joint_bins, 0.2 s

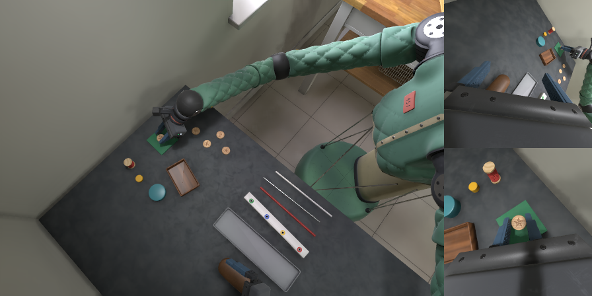R joints 55 10 -44 83 -147 76 16, 985 82 38, 58 33 -74, 49 -87 0, 31. L joints 5 72 15 118 -96 67 26, 696 541 194, 67 -33 -66, -12 -93 35, 110. Torso joints 589. Camera 714 427 978, 3 -32 -95, -100 -9 -1

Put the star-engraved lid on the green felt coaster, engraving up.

126 128 127 128 127 126 128 66 128 128 128 128 128 128 128 255 128
